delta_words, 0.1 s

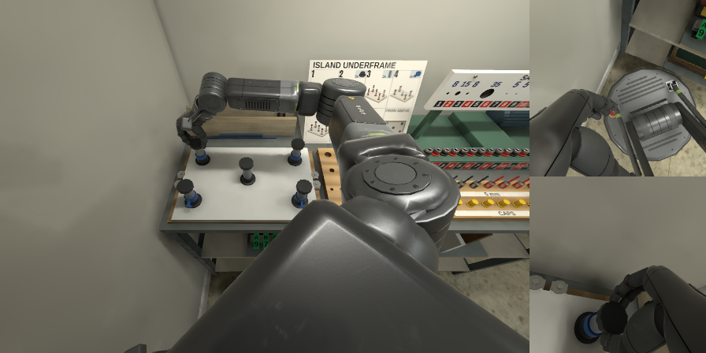R -224 475 476, 0 100 0, -92 0 39, 38, tips 15 19 124, 24 71 125, 6 71 125, -10 40 60, -21 40 54. L -177 628 -106, 68 71 -17, 56 -66 -51, 96, tips 15 12 123, 21 -106 124, 4 -106 125, -13 -107 122, -28 -104 102. Base. Head -46 54. Camera 1417, 1 81 58, 100 -1 0

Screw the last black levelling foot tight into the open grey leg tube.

R down 1 away 1 cw 25 close 15t502519496i499492498m500489497r500501498l500501499 L right 0 tipaway 0 B500500500 E501499
